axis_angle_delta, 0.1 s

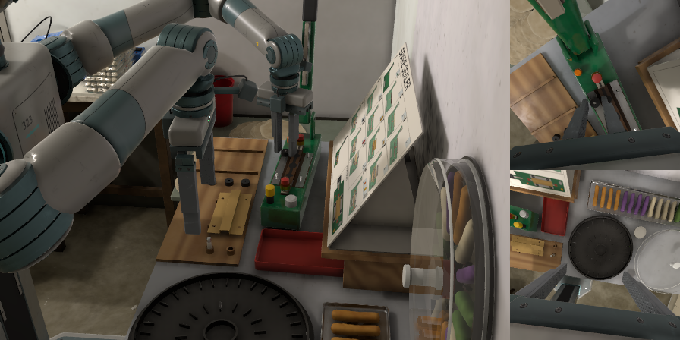R 496 -232 292, 0 0 -100, 0 -100 0, 128. L 600 298 85, 0 0 -100, 91 -42 0, 30. Base. Camera 689 -1047 870, -10 84 -53, 99 10 -3

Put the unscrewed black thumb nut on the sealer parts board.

right position: 0.0 0.0 0.0
left position: 0.0 0.0 0.0; rotation: 0.00 0.00 -1.00 36.0
